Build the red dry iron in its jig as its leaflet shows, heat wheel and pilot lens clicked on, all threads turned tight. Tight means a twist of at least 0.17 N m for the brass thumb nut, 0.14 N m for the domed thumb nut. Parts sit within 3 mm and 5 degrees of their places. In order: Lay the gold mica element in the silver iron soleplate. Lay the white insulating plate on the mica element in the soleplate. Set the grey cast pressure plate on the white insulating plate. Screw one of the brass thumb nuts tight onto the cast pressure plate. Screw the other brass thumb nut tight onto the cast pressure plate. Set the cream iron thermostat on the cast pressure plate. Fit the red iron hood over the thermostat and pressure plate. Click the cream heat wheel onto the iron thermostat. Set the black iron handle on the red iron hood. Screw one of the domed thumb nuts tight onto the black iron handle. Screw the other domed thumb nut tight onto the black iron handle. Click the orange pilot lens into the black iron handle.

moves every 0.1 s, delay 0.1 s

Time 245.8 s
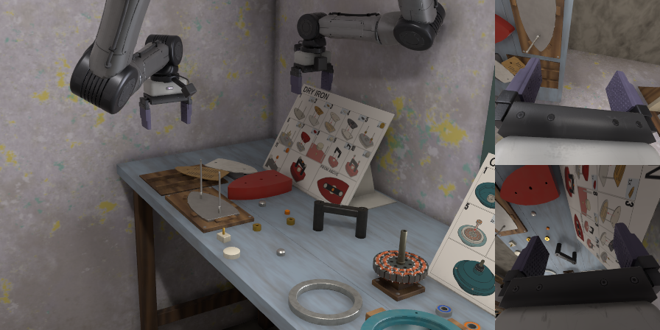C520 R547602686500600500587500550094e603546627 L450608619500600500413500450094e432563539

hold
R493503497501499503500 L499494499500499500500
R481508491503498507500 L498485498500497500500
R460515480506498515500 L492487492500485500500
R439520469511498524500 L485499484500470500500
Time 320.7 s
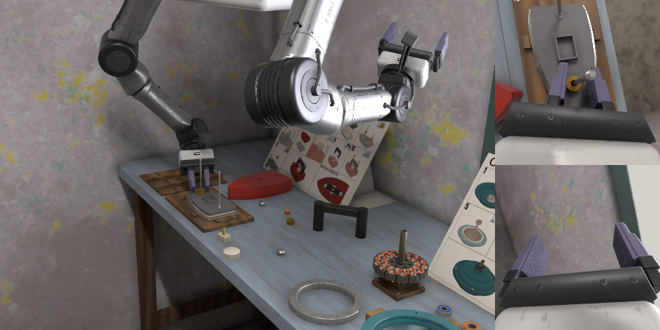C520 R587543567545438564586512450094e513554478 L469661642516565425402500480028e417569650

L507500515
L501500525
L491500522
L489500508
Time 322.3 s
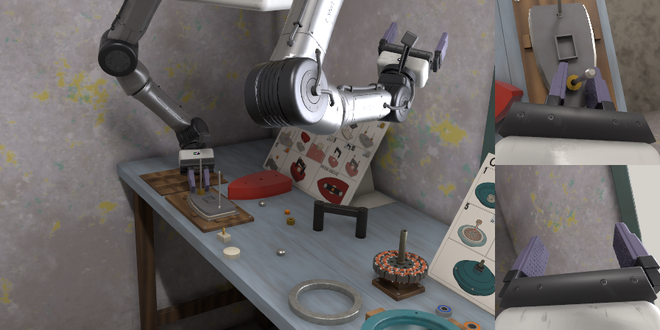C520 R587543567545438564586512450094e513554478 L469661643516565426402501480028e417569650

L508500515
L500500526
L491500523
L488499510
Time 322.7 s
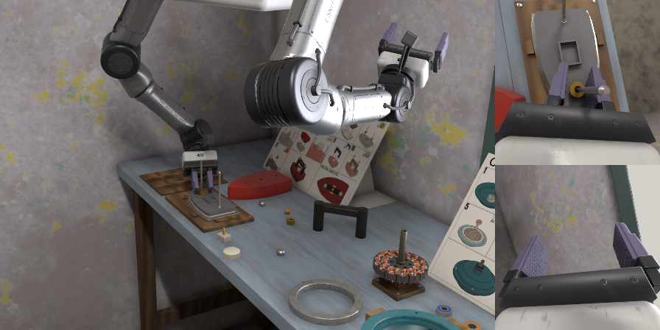C520 R587544567546438564586512450094e513554478 L470662645515564425402500480028e419569652

L494500494
L503501487
L506502489
hold
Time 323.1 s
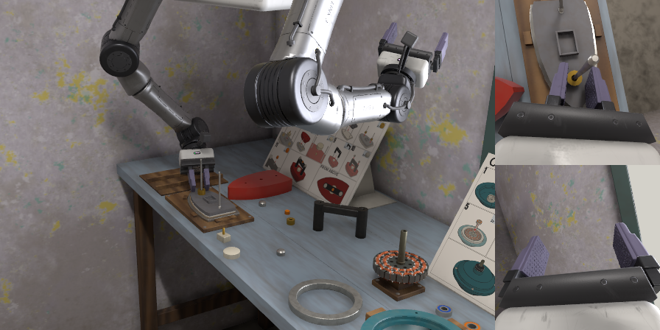C520 R587544567545438564586512450094e513554478 L470662644516564425402500480027e418569650

hold
hold
L500500501500500500484
L501500501
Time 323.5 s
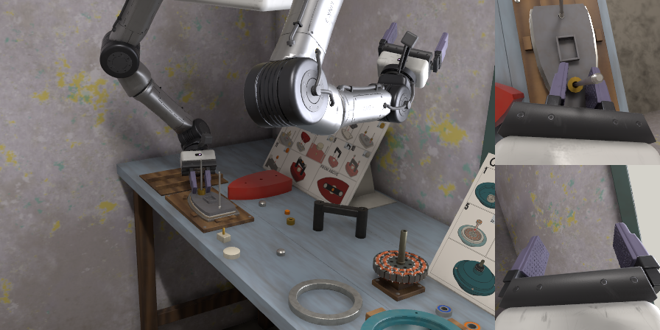C520 R587544567546438564586512450094e513554478 L470662644515564425402500480027e418569650

hold
hold
hold
hold
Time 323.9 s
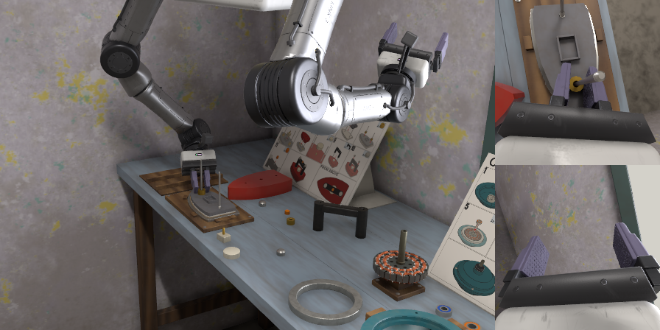C520 R587544567546438564586512450094e513554478 L470662644515564425402500480021e418569651

hold
hold
L499500499500513500500
L498500499500527500500
L497500500500533500500
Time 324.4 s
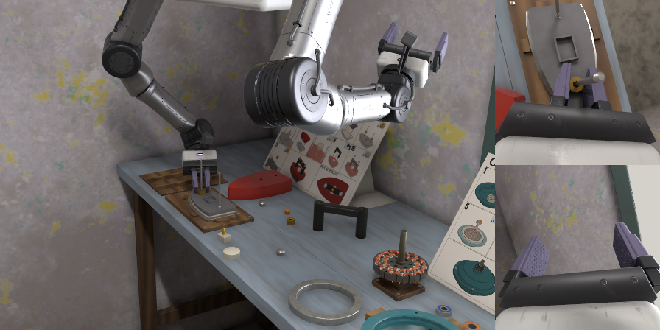C520 R587544567546438564586512450094e513554478 L470662644502565424400500498021e422570654

L496500501500534500500
L496500501500534500500
L496500501500535500500
L496500501499535500500
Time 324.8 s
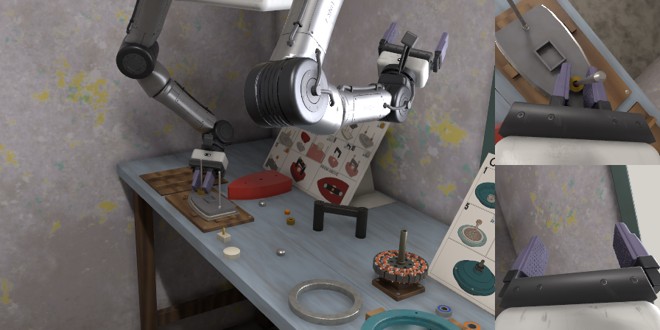C520 R587544567546438564586512450094e513554478 L468662644466564431410499544021e430572660

L497500502499532500500
L498500502500520500500
hold
L500500501
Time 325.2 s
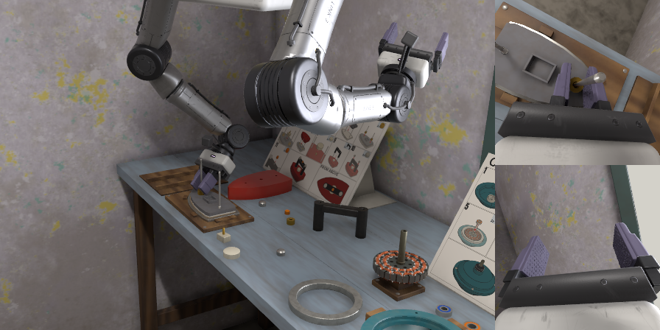C520 R587544567546438564586512450094e513554478 L467662644448564444426500567021e435573662

L500500501500502500500
hold
L500500501500501500510
L500500501500501500507
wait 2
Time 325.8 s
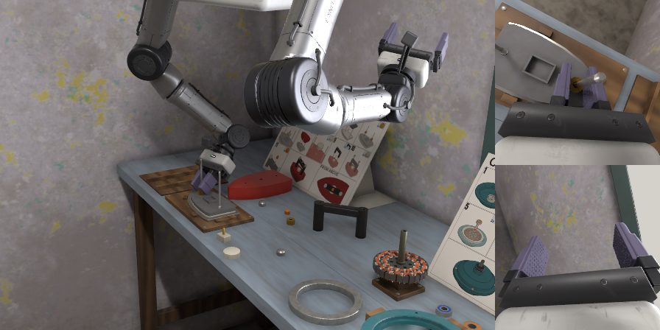C520 R587544567546438564586512450094e513554478 L467662644448564444427500568021e436573662

hold
hold
hold
hold
L500489500500500500511
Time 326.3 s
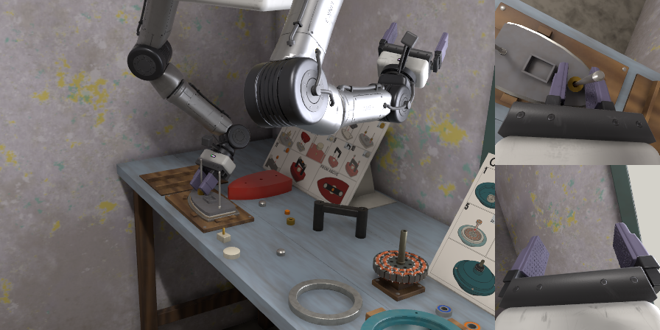C520 R587544567546438564586512450094e513554478 L467662645447564444427500569028e436573662

L500477499
L501460499e477484514
L503448498500499500500
L506441498500498500500
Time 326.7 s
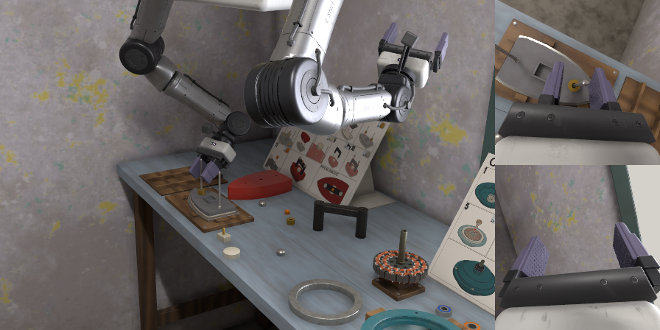C520 R587544567545438564586512450094e514554478 L468647644448565445427499568039e427568667

L511442494499496500500
L523451488499493500500
L536465482499489500500e508501506
L546490476499486500500e522513498
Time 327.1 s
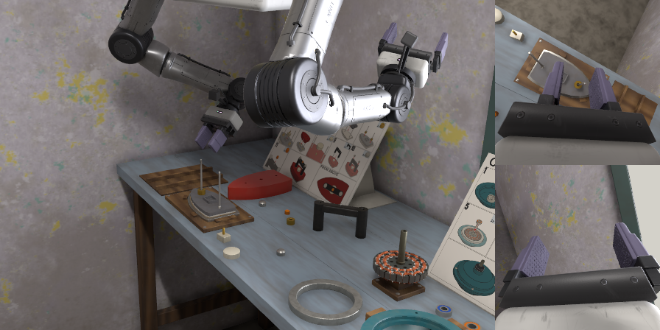C520 R587544567545438564586512450094e514554478 L475628641452565441422500563039e423564670

L552511475499485500500
L554522473499484500500
L553524474500484500500
L552525475500484500500
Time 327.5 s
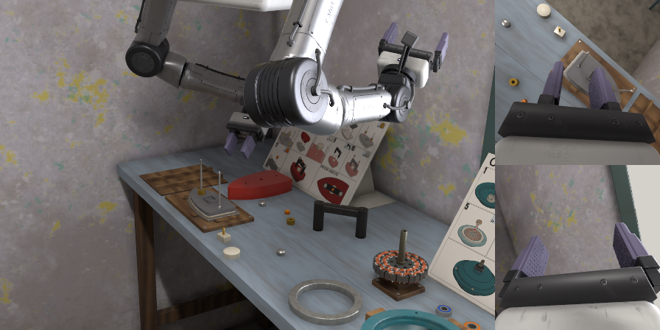C520 R587544567546438564586512450094e513554478 L499634629467564430409500542039e438574662

L552525475500484500500
L553525475501484500500
L551525476501485499500
L544528480501487499500
